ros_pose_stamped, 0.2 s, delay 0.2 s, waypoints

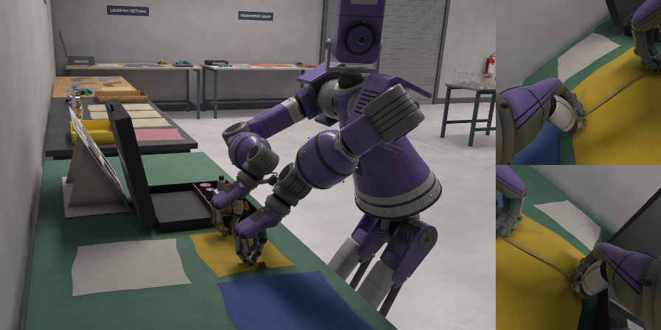R 472 60 16, 1 0 -100, 100 1 1, 0, tips 16 38 123, 23 52 124, 7 48 126, -10 43 56. L 468 236 15, 0 0 -100, -100 -1 0, 0, tips 17 -36 123, 23 -51 124, 8 -46 125, -10 -43 56. Base. Camera 854 1246 556, -33 -90 -27, -94 34 3
right_pose: {position: {x: 0.4719, y: 0.0604, z: 0.0162}, orientation: {x: 0.702, y: 0.712, z: 0.002, w: 0.003}}
right_gripper: {position: 0.0000}
right_thumb: {thumb_x: 0.0163, thumb_y: 0.0382, thumb_z: 0.1233}
right_index: {index_x: 0.0228, index_y: 0.0523, index_z: 0.1245}
right_middle: {middle_x: 0.0069, middle_y: 0.0479, middle_z: 0.1256}
right_ring: {ring_x: -0.0100, ring_y: 0.0433, ring_z: 0.0560}
left_pose: {position: {x: 0.4685, y: 0.2360, z: 0.0147}, orientation: {x: 0.712, y: -0.702, z: -0.001, w: 0.001}}
left_gripper: {position: 0.0000}
left_thumb: {thumb_x: 0.0169, thumb_y: -0.0356, thumb_z: 0.1233}
left_index: {index_x: 0.0226, index_y: -0.0513, index_z: 0.1236}
left_middle: {middle_x: 0.0076, middle_y: -0.0463, middle_z: 0.1250}
left_ring: {ring_x: -0.0103, ring_y: -0.0429, ring_z: 0.0557}
base: {forward: 0.0000, left: 0.0000, turn_left: 0.000}

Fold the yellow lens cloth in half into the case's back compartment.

right_pose: {position: {x: 0.4719, y: 0.0604, z: 0.0142}, orientation: {x: 0.701, y: 0.714, z: 0.002, w: -0.001}}
right_gripper: {position: 0.0005}
right_thumb: {thumb_x: 0.0165, thumb_y: 0.0481, thumb_z: 0.1196}
right_index: {index_x: 0.0223, index_y: 0.0478, index_z: 0.1226}
right_middle: {middle_x: 0.0053, middle_y: 0.0399, middle_z: 0.1214}
right_ring: {ring_x: -0.0099, ring_y: 0.0433, ring_z: 0.0559}
left_pose: {position: {x: 0.4685, y: 0.2360, z: 0.0147}, orientation: {x: 0.714, y: -0.700, z: 0.001, w: -0.001}}
left_thumb: {thumb_x: 0.0168, thumb_y: -0.0474, thumb_z: 0.1194}
left_index: {index_x: 0.0226, index_y: -0.0507, index_z: 0.1231}
left_middle: {middle_x: 0.0052, middle_y: -0.0406, middle_z: 0.1214}
left_ring: {ring_x: -0.0102, ring_y: -0.0422, ring_z: 0.0572}
base: {forward: 0.0001, left: 0.0003, turn_left: 0.000}
